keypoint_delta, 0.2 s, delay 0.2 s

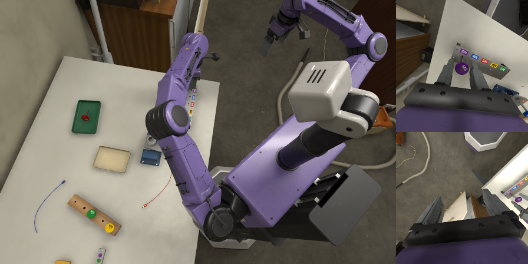R 331 680 637, 0 100 0, -75 0 -66, 94. L 35 843 574, 0 100 0, 9 -1 -100, 40. Base. Camera 949, 7 92 38, 100 -7 0

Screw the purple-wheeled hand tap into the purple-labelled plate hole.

R500500500 L500499500513501521488501480 B500500500
